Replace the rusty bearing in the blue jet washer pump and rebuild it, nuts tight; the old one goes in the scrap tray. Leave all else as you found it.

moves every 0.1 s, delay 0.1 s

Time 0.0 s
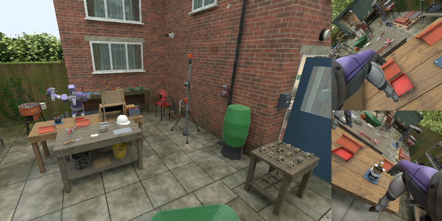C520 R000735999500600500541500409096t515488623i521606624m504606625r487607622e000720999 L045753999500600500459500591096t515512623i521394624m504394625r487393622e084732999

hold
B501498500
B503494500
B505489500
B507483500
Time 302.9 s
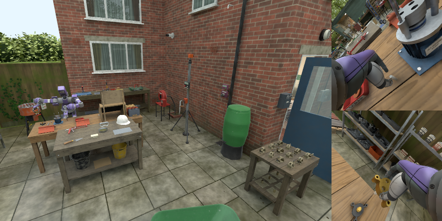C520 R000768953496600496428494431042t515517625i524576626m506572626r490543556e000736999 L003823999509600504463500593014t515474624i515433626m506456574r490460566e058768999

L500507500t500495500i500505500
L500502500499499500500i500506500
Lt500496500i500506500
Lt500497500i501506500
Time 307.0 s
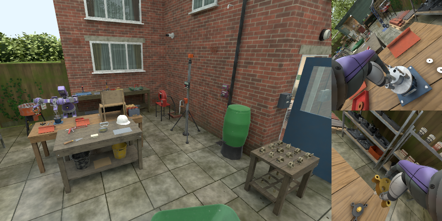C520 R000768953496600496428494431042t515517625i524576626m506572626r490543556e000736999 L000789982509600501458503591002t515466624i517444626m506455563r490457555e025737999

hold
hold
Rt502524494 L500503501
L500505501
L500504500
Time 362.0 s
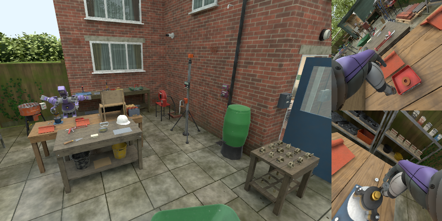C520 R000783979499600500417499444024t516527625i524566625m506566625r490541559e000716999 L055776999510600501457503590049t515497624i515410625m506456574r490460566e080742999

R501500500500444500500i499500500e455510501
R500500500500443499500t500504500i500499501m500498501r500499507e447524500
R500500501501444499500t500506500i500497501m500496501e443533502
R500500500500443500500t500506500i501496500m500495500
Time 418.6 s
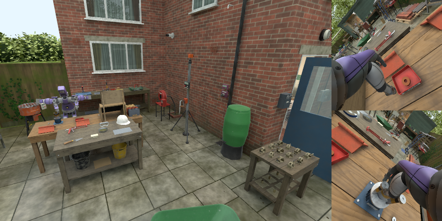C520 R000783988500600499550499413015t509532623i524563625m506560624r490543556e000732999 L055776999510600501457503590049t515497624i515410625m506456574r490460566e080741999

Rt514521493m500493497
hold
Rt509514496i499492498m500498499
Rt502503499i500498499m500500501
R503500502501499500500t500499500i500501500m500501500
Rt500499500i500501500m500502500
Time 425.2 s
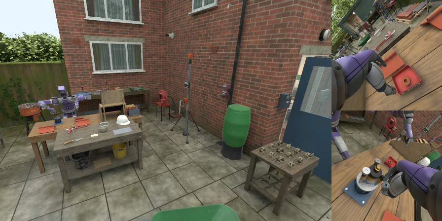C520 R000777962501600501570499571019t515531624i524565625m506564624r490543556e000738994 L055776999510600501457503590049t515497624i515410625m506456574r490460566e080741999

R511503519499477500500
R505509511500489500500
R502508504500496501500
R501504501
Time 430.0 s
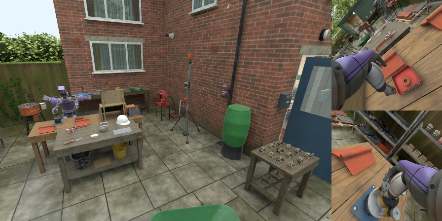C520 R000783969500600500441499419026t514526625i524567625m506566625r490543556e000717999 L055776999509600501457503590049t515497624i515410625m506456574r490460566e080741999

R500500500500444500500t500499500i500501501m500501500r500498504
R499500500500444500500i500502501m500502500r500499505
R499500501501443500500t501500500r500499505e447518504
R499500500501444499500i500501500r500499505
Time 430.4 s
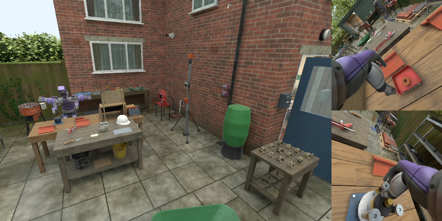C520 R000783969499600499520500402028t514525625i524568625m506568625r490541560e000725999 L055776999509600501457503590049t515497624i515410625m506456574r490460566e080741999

R500500499500449499500r500499505e466516506
R499501499500452499500
R500500499501454499500
R500500499501456500500
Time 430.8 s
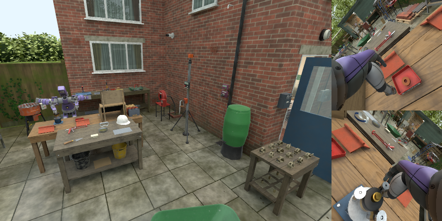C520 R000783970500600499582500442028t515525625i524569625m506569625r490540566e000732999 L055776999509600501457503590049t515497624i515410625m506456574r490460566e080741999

R501500498500454500500e505534490
R500500499500451500500e516540485
R499502499501448500500t500504500i500497500m500497500
R500500500501445500500t500506500i500495500m500496500
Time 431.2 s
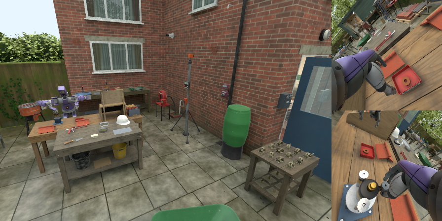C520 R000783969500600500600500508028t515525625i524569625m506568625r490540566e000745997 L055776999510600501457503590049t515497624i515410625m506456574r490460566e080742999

R501500501500448500500i500495500m500496500
R501500501500467500500t500505500i500499500m500496500
Rt500500499i500501500m500496501
Rt500508498i500497499m500498499r500500499
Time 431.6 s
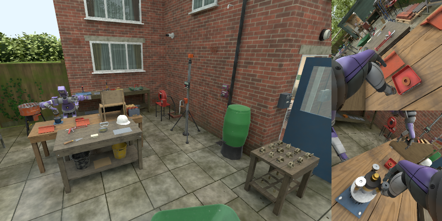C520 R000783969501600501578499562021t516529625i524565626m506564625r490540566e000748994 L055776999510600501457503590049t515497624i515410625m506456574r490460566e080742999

Rt500514495i499493498m500496497r500500497
R500501499499505500500t500511497i499495499m500497498
R500500499499525500500t500509498r500500497e474494506
R500500500500545500500t500510498r500500497
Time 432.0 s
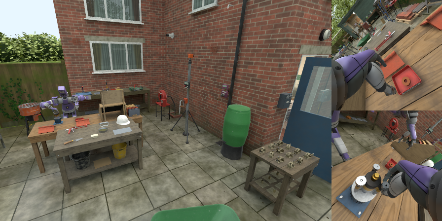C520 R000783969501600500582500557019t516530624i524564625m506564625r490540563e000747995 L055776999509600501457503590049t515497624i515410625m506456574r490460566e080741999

R500500500500554500500t500512497i499494498m500496498
R500501500500553500500t500514496i499493498m500494497r500500497
R501500499500550499500t501516495i499492498m500493497r500501497e478483511
R501500499500548499500
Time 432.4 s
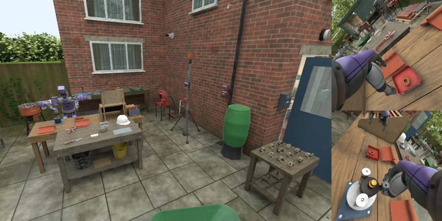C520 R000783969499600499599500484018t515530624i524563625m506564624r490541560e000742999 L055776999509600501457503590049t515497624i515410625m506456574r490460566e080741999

R500500499500547500500t501517495r500501498
R500500499500549500500r500501498
R501500499500550500500
R501500499500553500500
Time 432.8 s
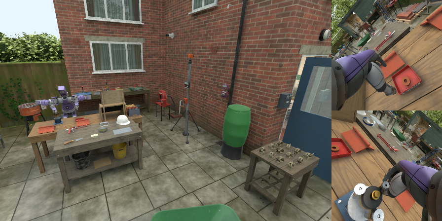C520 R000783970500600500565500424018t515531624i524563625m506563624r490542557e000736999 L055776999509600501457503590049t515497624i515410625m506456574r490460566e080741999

R500500498500556500500
R500500498500556500500
R500500498500556500500t503517495r500501499e552490494
R500501499500558501500e555484499
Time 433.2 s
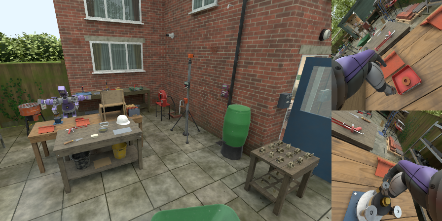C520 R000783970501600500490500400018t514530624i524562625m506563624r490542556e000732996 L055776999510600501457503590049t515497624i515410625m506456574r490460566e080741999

R500501499500557502500e555474507
R499501499500557501500e554473512
R499500499500558501500t502512497i499496499m500496499e552480514
R499500499501557501500t501503500i500499500m500499500e546490513
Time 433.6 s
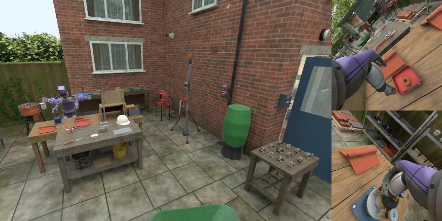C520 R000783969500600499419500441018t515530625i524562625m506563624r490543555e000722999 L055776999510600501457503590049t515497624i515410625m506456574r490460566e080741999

R499500499501543500500t500499500i500501500m500501500
R500500499500503500500t500499500i500502500m500502500
R500501500500463500500t501499500i500503500m500502500e479487501
R499500501501446500500t501499500i500503500m500503500
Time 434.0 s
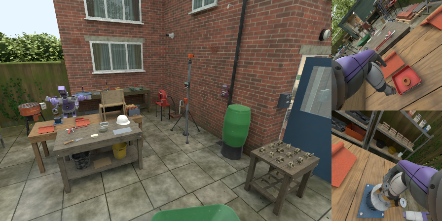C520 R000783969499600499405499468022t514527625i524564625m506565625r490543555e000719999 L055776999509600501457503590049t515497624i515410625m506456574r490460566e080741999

R499500501501443500500t500497499i500504500m500503500
R500500501501444500500m500501500
R500501501501443500500e445516492
R501500501500443499500r500500501
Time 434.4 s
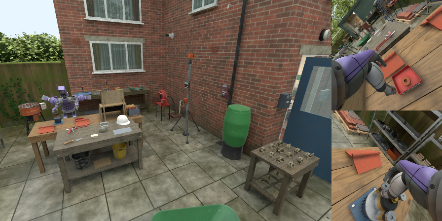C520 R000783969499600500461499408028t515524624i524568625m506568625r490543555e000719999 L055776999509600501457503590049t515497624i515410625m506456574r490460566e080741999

R500500499500445499500m500501500r500498505
R500499500500444500500r500499505
R499500500501444500500t500501500r500499505e456519506
R499501499501449499500i500501500r500499505
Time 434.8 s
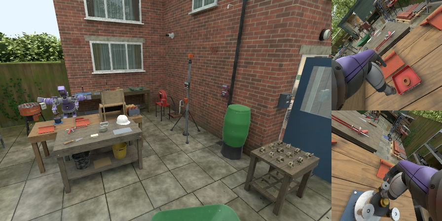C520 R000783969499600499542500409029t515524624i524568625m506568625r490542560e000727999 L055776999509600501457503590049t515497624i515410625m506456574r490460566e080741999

R499502499501452499500r500499505
R500501499501453499500r500499504
R501499499500456499500
R500500499500454499500e505531491
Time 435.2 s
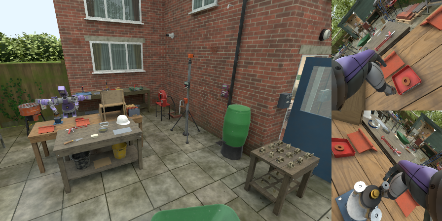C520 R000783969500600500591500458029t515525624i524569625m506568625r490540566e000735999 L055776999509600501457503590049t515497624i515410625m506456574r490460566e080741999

R500500499500450500500e518537486 Le500499500
R499502499501446500500t500503500i500496500m500497500
R500501500500444500500t500504500i500495500m500496500
R501500500500451500500t500504500m500496500
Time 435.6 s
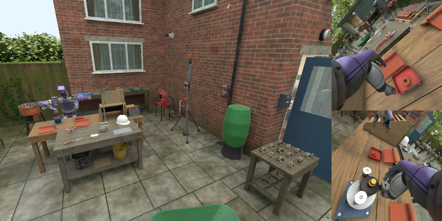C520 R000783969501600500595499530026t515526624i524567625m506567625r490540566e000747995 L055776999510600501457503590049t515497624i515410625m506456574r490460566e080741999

R501500501500470500500t500504500i500495500m500496500
Rt500499500i500499500m500501500
Rt501506498i499497499m500498499r500500499
Rt501513496i499495498m500495498r500500497
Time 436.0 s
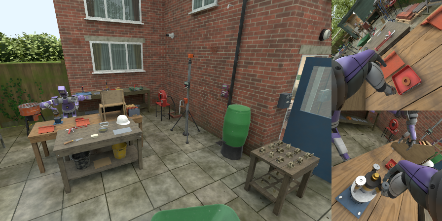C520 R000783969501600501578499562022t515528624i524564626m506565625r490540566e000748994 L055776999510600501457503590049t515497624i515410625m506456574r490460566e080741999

R500500499499507500500t502516495i499492497m500493497
R500500499499528501500t502515496i499493498r500500497e473495506
R500500500500546501500i498492498m499493498r500500497
R499500500500552499500
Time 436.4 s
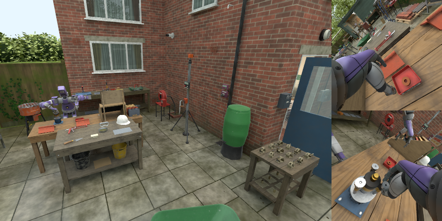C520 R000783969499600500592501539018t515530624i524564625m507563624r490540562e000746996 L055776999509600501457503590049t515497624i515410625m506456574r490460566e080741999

R500500500500552499500r500500497e468487513 Le500501500
R500500500500550499500r500501497
R500500500500548499500
R500500499500548500500t501515496r500501498
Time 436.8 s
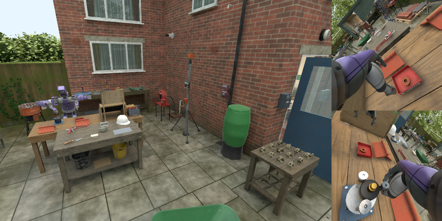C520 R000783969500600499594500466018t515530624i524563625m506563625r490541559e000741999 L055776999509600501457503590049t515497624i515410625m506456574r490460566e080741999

R500500499500548500500
R501500499500550500500t500515496r500501498
R501500499500553500500
R500500499500557500500e541485491
